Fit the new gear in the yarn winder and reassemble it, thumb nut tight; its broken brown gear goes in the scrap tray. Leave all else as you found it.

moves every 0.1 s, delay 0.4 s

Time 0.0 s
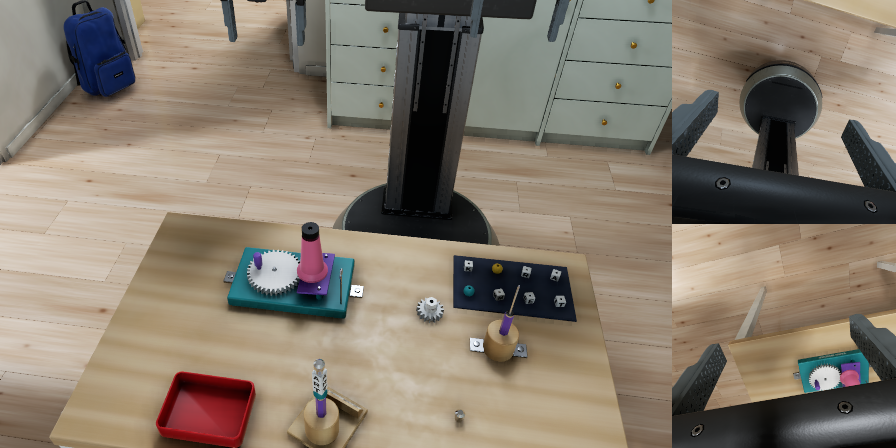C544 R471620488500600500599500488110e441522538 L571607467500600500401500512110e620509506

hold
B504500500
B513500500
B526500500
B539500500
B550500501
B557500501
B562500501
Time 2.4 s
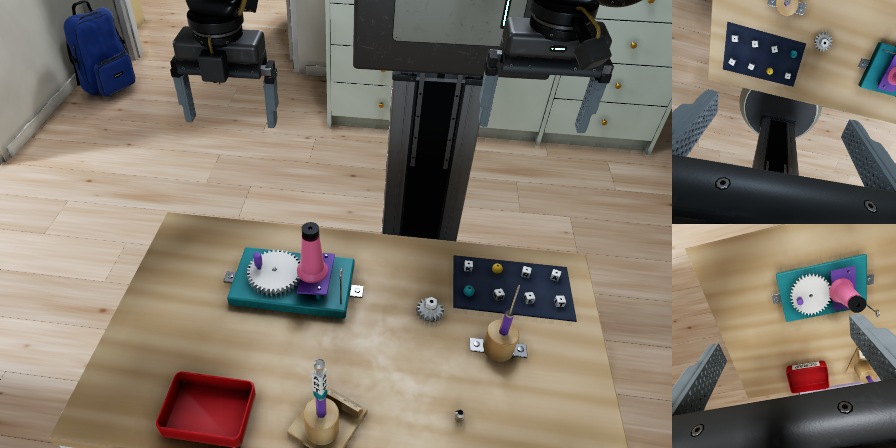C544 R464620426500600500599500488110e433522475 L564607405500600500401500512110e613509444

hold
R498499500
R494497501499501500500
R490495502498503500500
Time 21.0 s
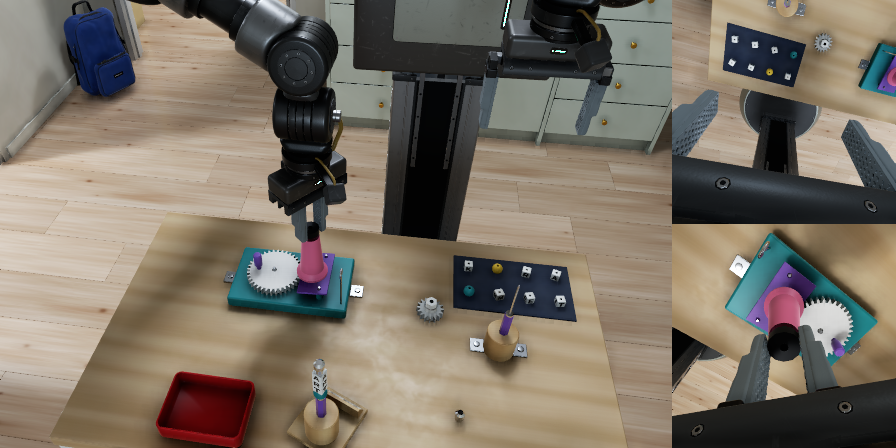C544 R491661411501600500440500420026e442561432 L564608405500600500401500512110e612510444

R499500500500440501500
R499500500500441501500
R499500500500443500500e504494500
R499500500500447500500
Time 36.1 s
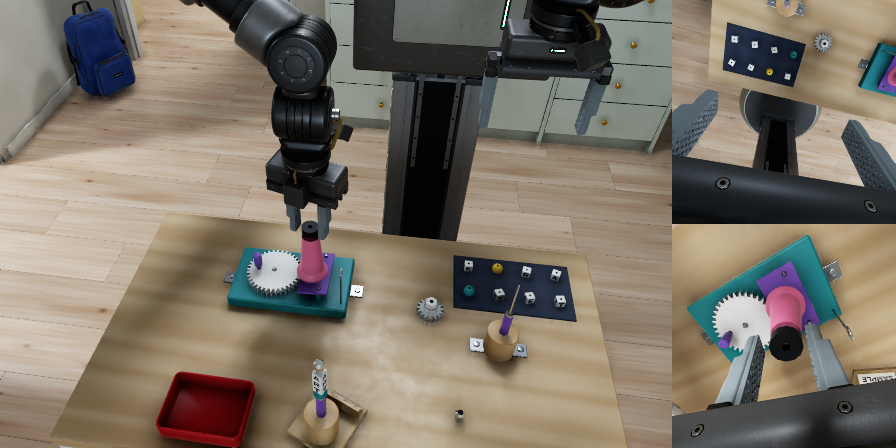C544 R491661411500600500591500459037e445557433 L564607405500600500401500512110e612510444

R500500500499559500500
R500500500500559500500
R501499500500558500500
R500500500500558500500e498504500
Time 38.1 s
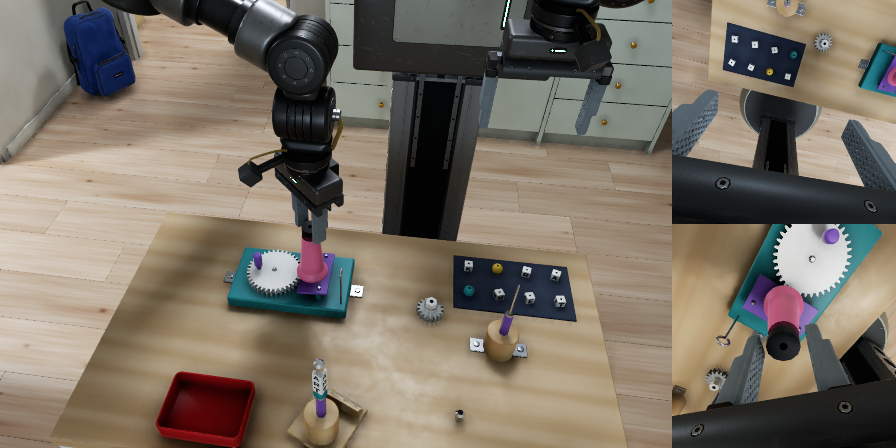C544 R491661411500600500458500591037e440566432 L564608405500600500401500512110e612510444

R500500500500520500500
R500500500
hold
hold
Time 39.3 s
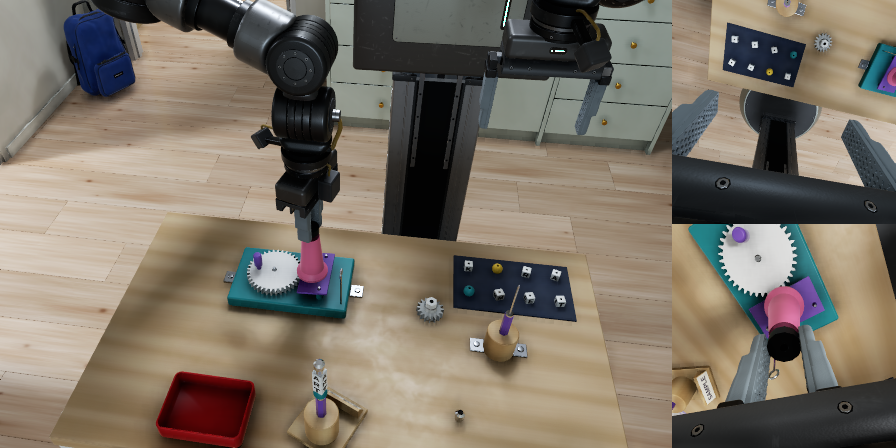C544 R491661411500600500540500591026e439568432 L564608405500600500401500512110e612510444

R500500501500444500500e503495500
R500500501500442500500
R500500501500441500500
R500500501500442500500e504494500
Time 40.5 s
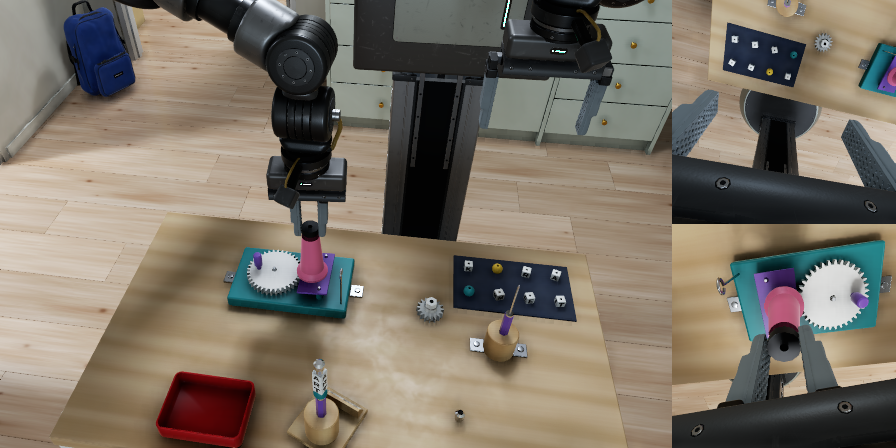C544 R491661411500600500401500484026e441563432 L564608405500600500401500512110e612509444

R499500501500442500500
R499500501500442500500
R499499501500441500500
R499499501500442500500e504493500
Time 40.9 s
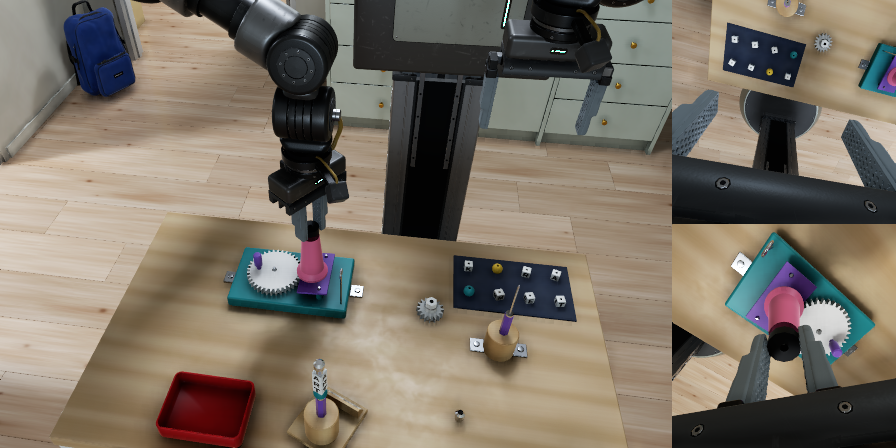C544 R491661411500600500444500417026e443561432 L564608405500600500401500512110e612510444

R499499501500442501500
R499498501500442501500
R499498500500445500500
R499498500500449500500e504493501
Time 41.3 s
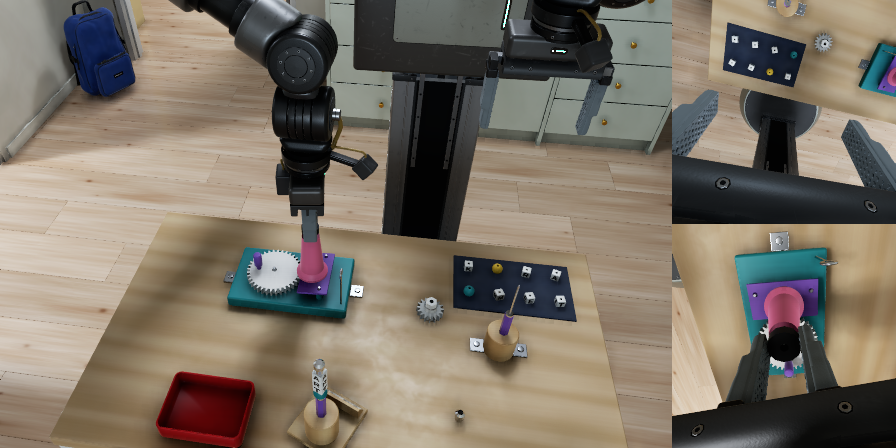C544 R491661411501600500521500402026e443559433 L564608405500600500401500512110e612510444

R500498500500462500500
R500499500500480501500
hold
hold
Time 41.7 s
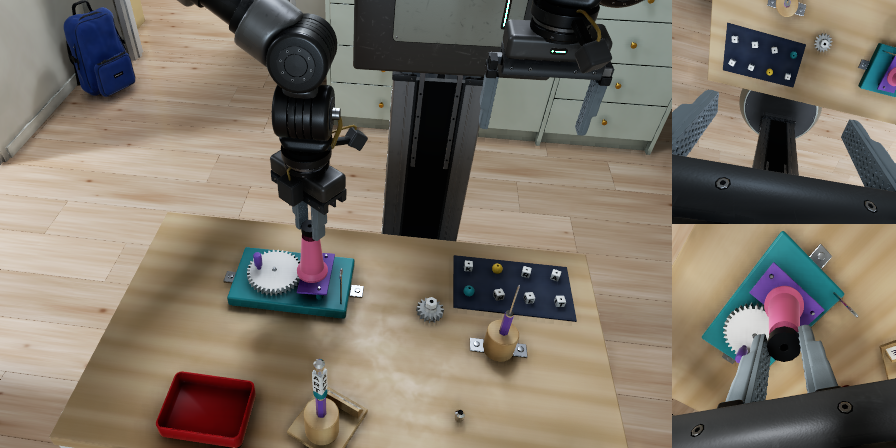C544 R491660411501600500583499444026e444557433 L564608405500600500401500512110e612509444

hold
R500496501
R500492500
R497489497500503500500
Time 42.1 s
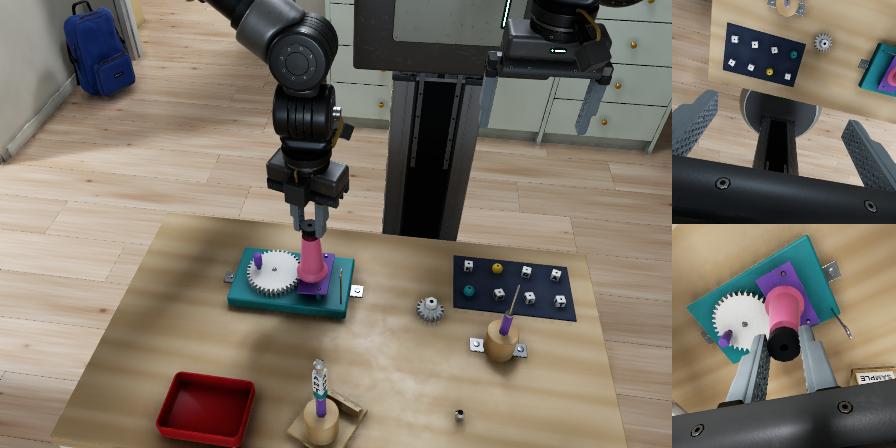C544 R491660411500600500592500460026e445556433 L564608405500600500401500512110e612509444

R494491492500506500500
R488501486500511500500
R483512481500516500500
R479520477500519500500
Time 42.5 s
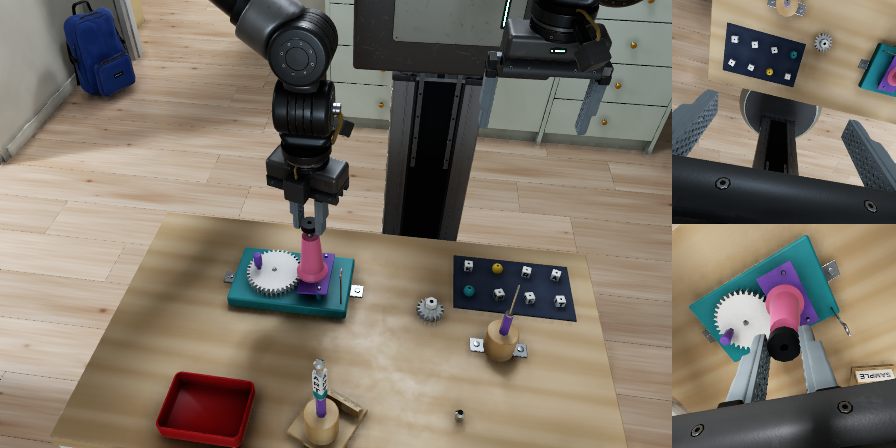C544 R491657410500600500591500459026e445554434 L564608405500600500401500512110e612509444

R478521475499520500500
R478522476499520500500
R479523476499520500500
R479528476500520500500
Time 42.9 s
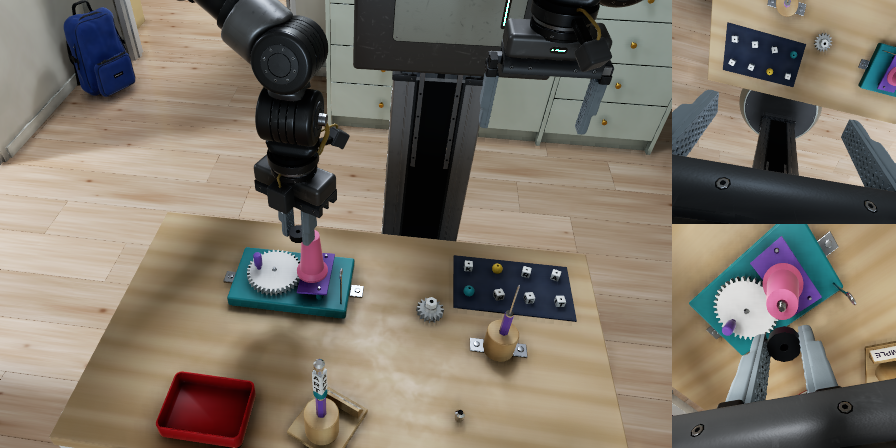C544 R485661403500600501581500441026e443558433 L564608405500600500401500512110e612509444

R479535476500519500500
R482543479499516500500
R486548484499513500500
R492542491499508500500
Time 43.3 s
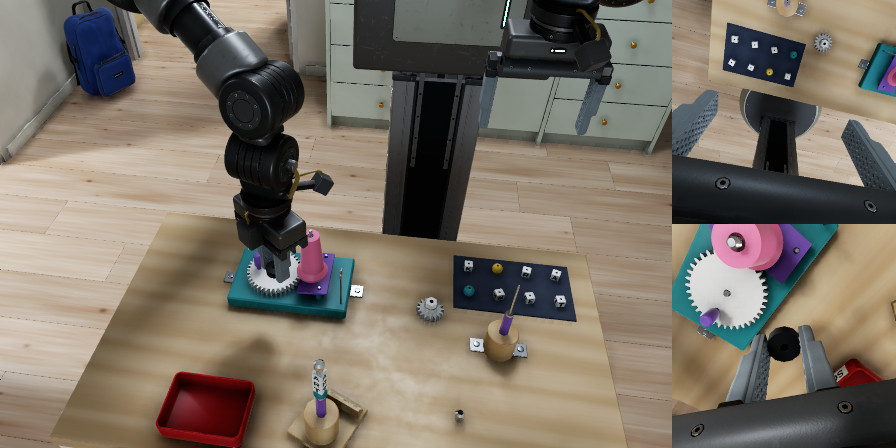C544 R476670393500600500561500421026e441567431 L564607405500600500401500512110e612509444

R497532496
R500519499
R501510500
R501503500500500500500
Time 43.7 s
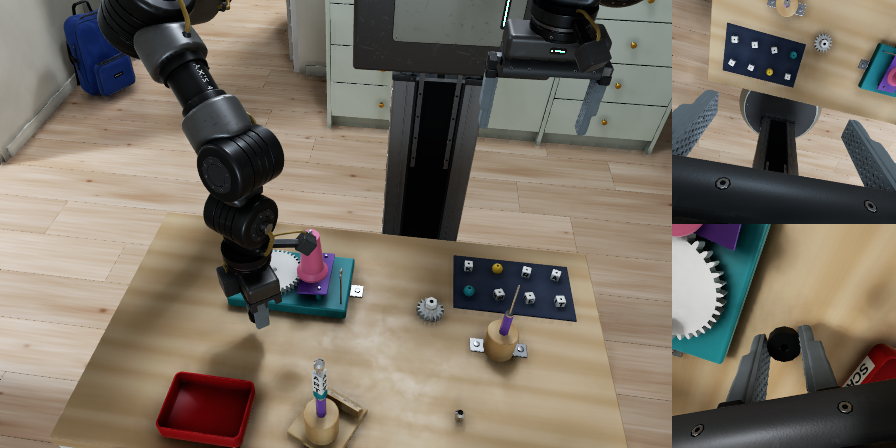C544 R470688387501600501545500411026e442581428 L564608405500600500401500512110e612509444

hold
hold
R500500500500500500511
hold
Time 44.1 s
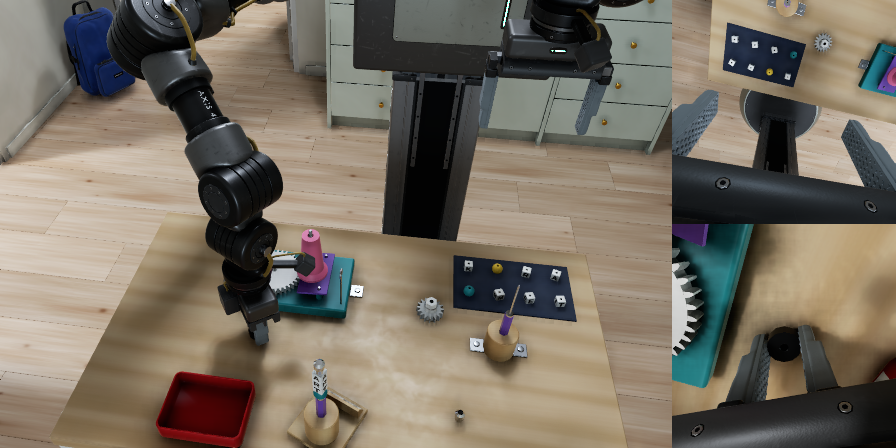C544 R470694386500600500545500411026e443586427 L564608405500600500401500512110e612509444

hold
hold
hold
hold
R500493501
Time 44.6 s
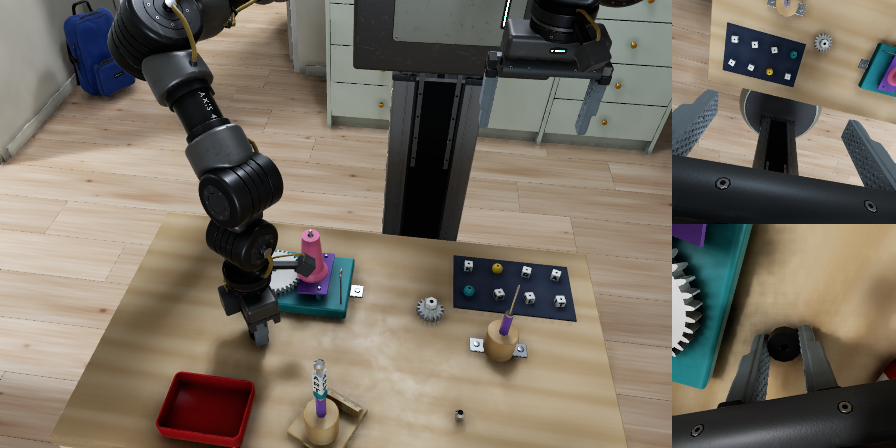C544 R470694386500600500545500411037e443586427 L564608405500600500401500512110e612509444

R500481501
R503466503500502500500
R506454507500505500500e495465508
R512449513500510500515
R517451520500514500500
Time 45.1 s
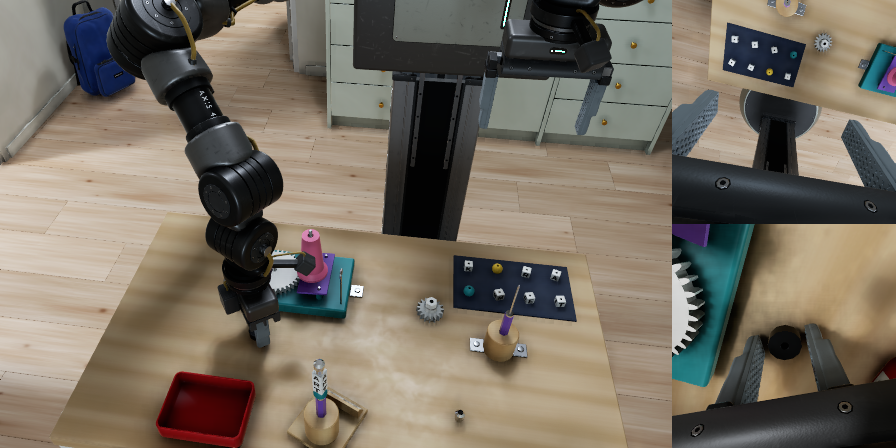C544 R470691386500600500545500411037e443583427 L564608405500600500401500512110e612509444

R522458525500517500500
R524466527501519500500
R524473528501520500500
R525475528501521500500
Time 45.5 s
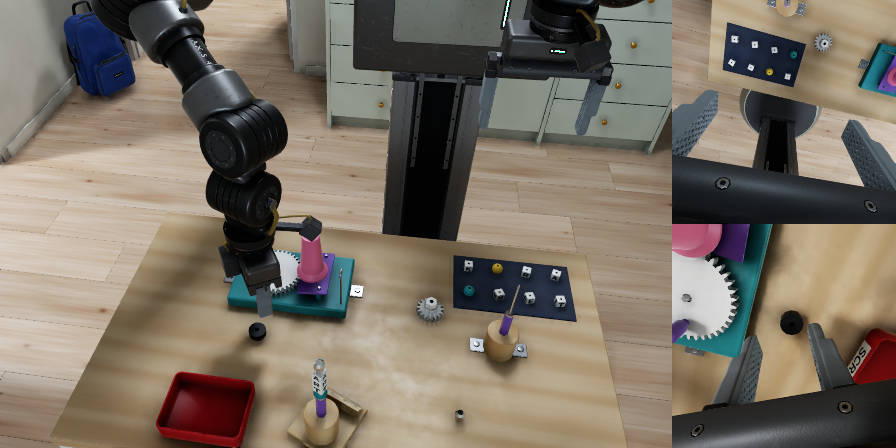C544 R474672391500600499534499406052e440570431 L564608405500600500401500512110e612510444

R524482527500519500500
R521492523500517500500
R516506518501513500500
R511521512501509500500
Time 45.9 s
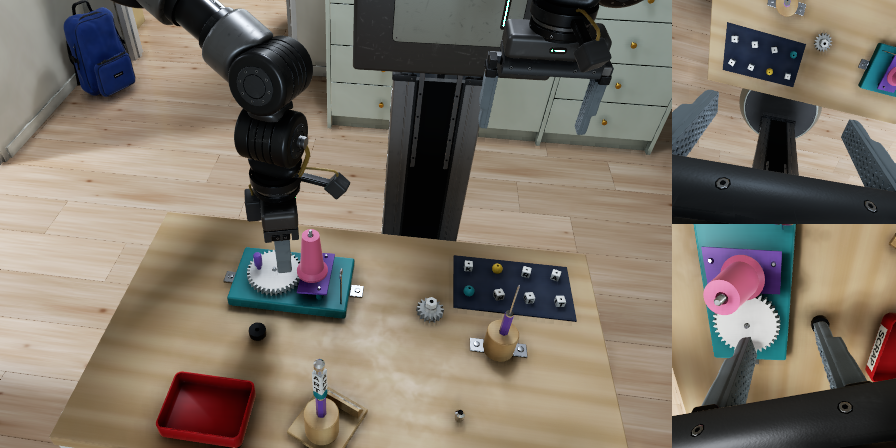C544 R484659402500600499507499400052e439562434 L564608405500600500401500512110e612510444

R506530507501505500500
R502529503e504518492
R500521501
R500510500
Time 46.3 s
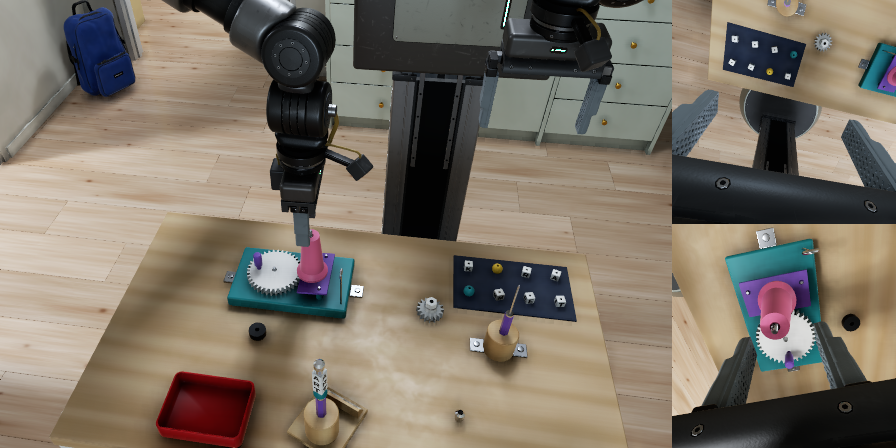C544 R491661410500600500487500401052e441563432 L564607405500600500401500512110e612510444

hold
hold
hold
R500500500500500500474
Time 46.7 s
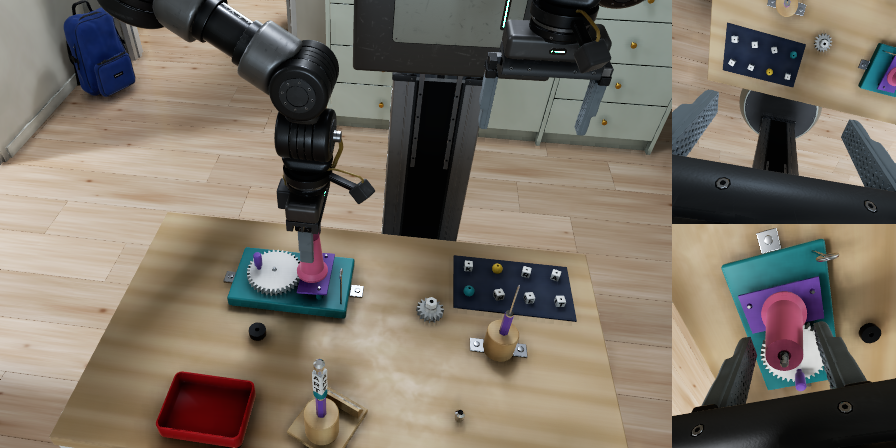C544 R491669411500600500485500401052e443569430 L564608405500600500401500512110e612510444

hold
hold
hold
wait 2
R500497500
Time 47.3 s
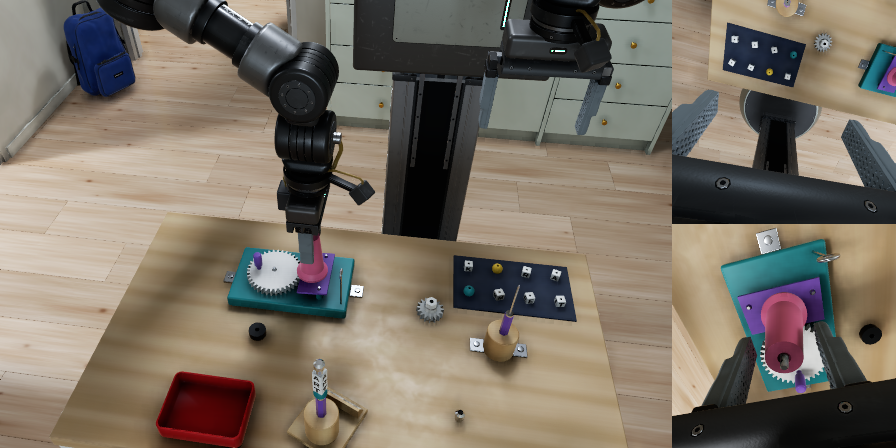C544 R491669411500600500485500401044e443569430 L564608405500600500401500512110e613510444

R501487500500500500493
R501475500500500500504
R500462500
R500454500
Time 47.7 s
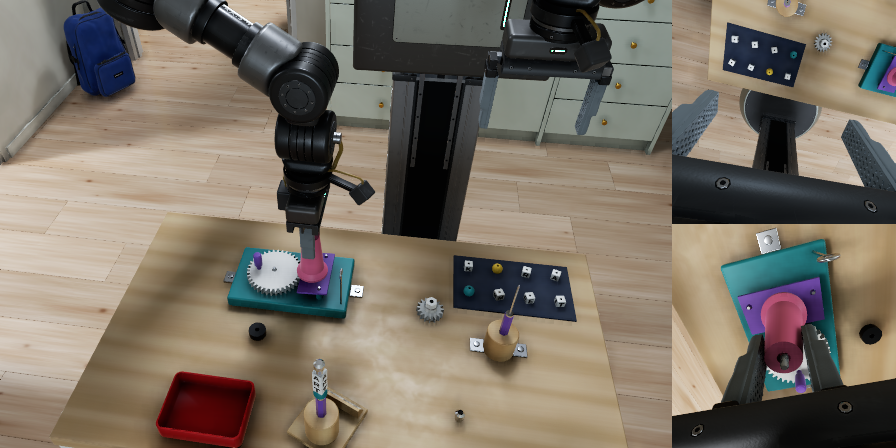C544 R491669411500600500486500401031e443569430 L564608405500600500401500512110e612510444

R500451501
R500454500e499467516
R500463497500500500500e501473513
R499474493
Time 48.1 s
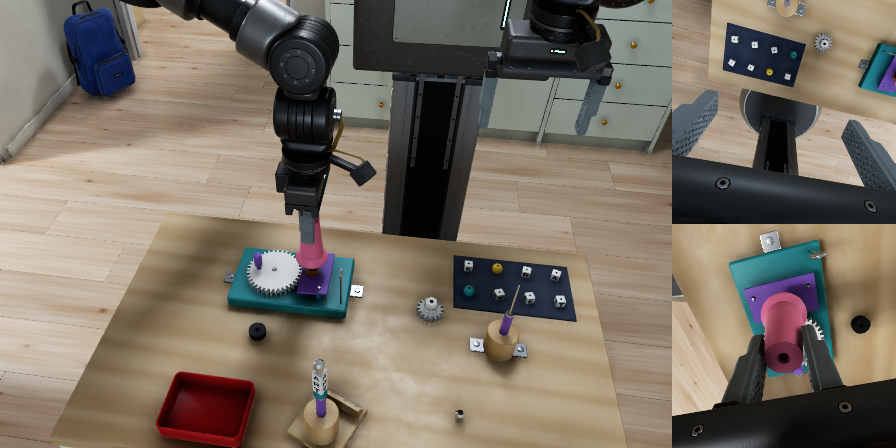C544 R491656411500600500486500401031e441559434 L564608405500600500401500512110e612510444

R498492488
R497508481
R496522474
R495531468
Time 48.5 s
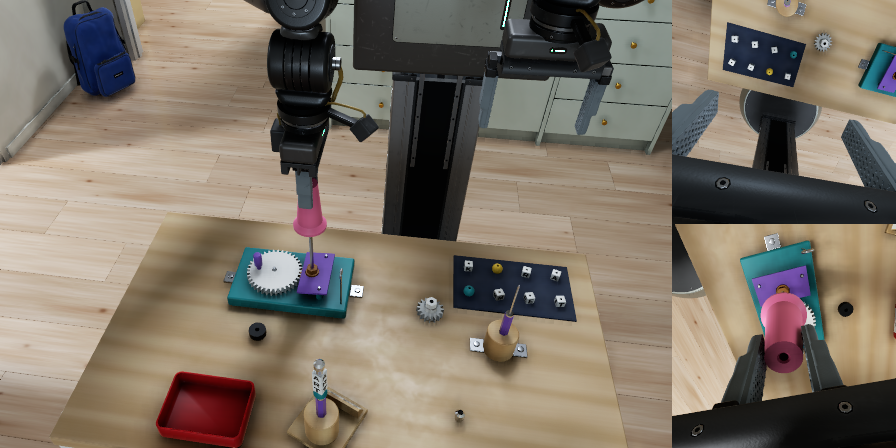C544 R491640410500600500486500401031e441549439 L564607405500600500401500512110e612510444

R495536466
R495538465
R494540465
R495541468
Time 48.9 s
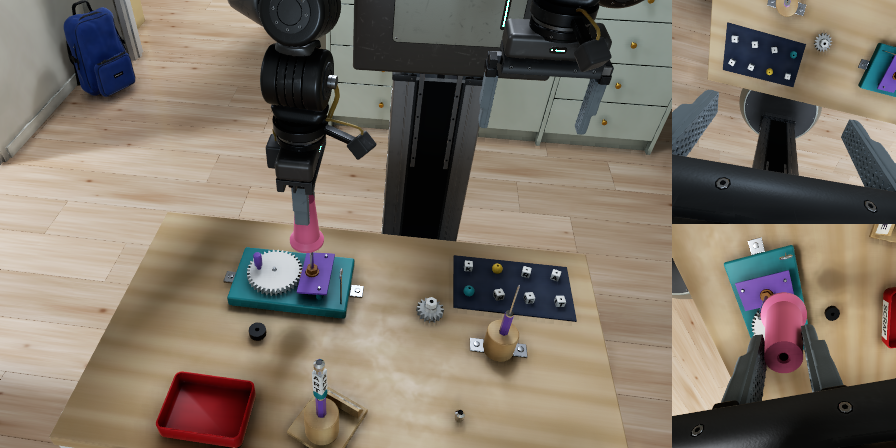C544 R490647400500600501486501401031e444554434 L564608405500600500401500512110e612510444

R495543475
R497544482
R498537490e509523491
R499528496
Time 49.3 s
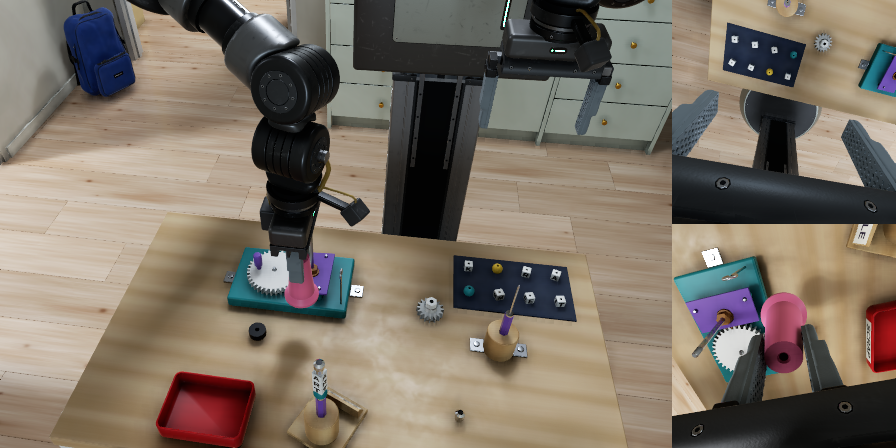C544 R488663386500600501486501401031e450566426 L564608405500600500401500512110e612510444

R500517499
R501509500
R500503500
R500501500
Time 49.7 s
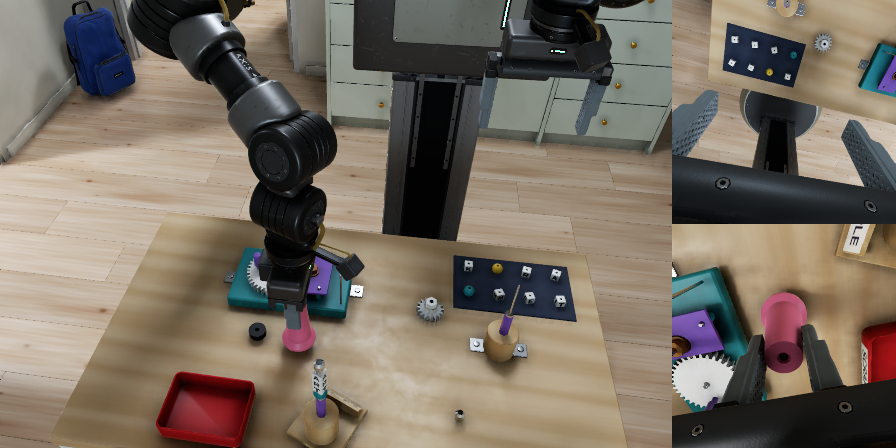C544 R487678381500600500486500401031e454576422 L564608405500600500401500512110e612509444

hold
hold
R500500501500500500514
hold
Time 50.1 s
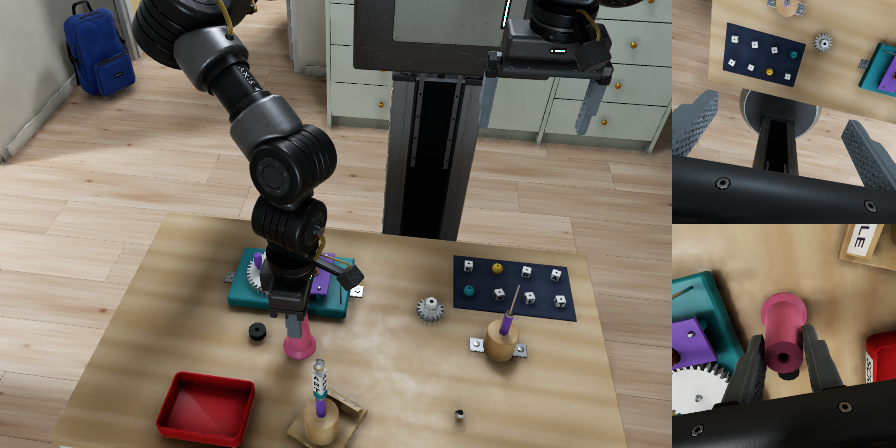C544 R487680381500600500486500401031e454578422 L564608405500600500401500512110e612509444

hold
R500500500
R500494500
R500483500
R500472504500500498500
R499465511499500495500
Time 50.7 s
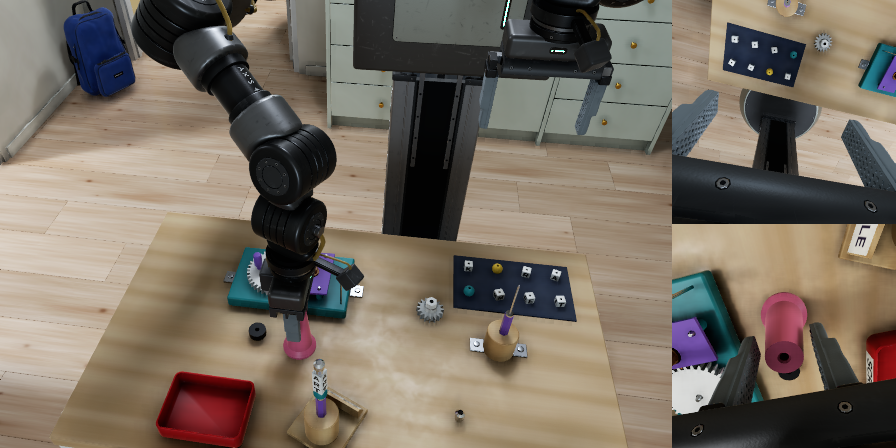C544 R487680381500600500486500401045e454578422 L564608405500600500401500512110e612509444

R496467520498500491540
R493475529498500486540
R492484535498500483540
R492490537498500481540
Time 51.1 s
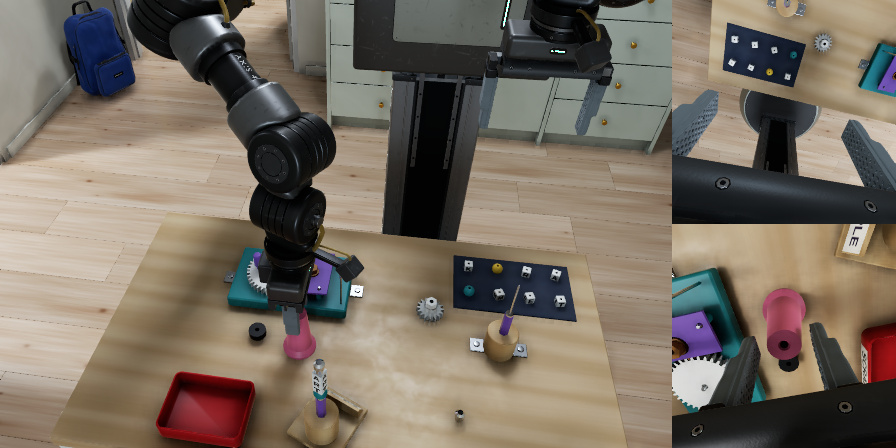C544 R487673382502600500486500401045e450572425 L564608405500600500401500512110e612509444

R495497538498500481532
R499504536498500482500
R505514531498499484500
R511524524498500487500
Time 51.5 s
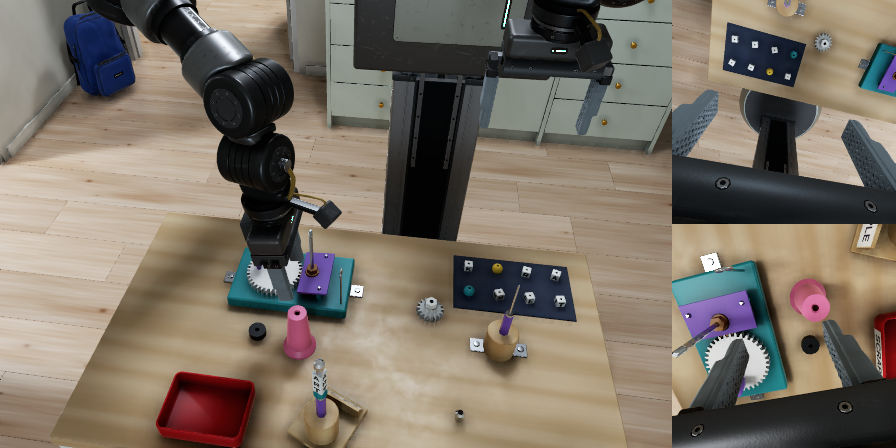C544 R484663394521598497486500401081e428571440 L564608405500600500401500512110e612509444

R517534516499500491500e493526505
R522539508499500494500
R521536502
R517529500500500499500
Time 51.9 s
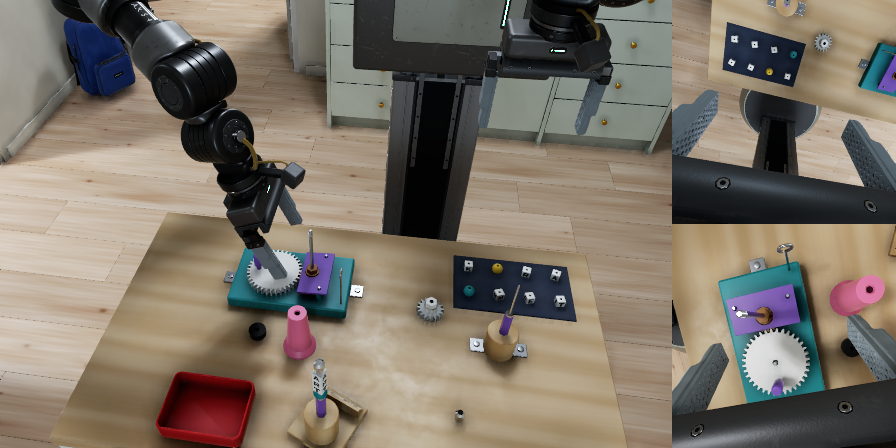C544 R484666407543590494486500401106e413581454 L564607405500600500401500512110e613509444

R510518499
hold
hold
R500499500
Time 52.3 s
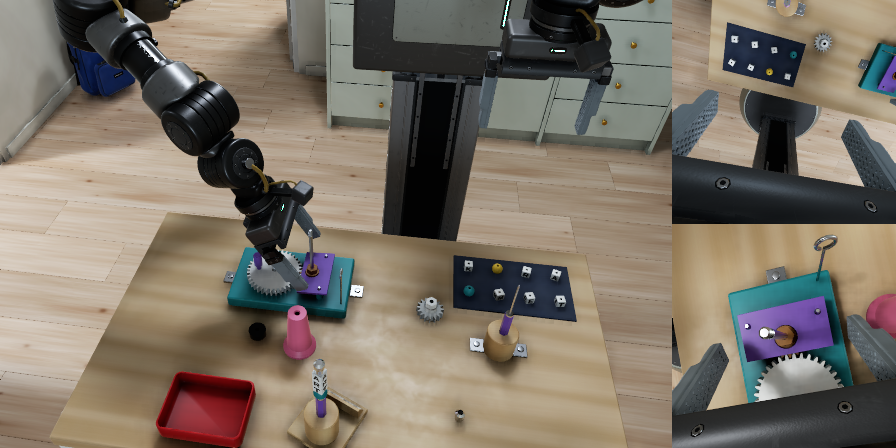C544 R492681411549587493486500401106e416591450 L564608405500600500401500512110e612509444

hold
R500500500500500500478
R500500500
hold
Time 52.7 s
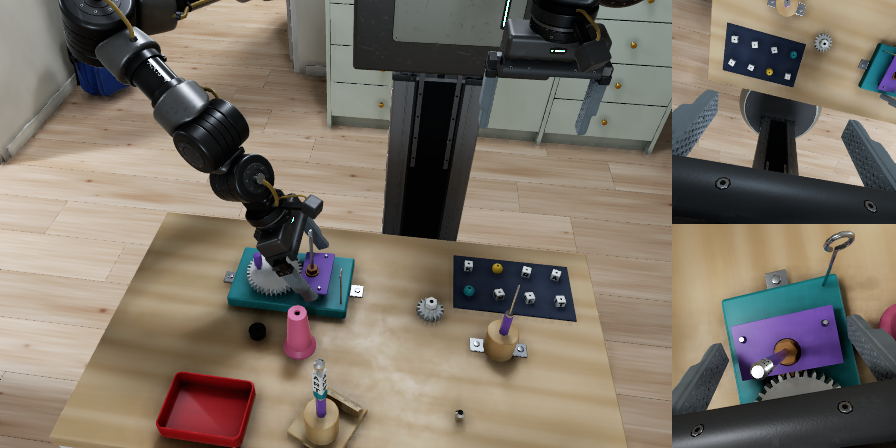C544 R494684411550587493486500401106e417592449 L564608405500600500401500512110e612509444

hold
R500498500
R500488500
R500475500500500500494
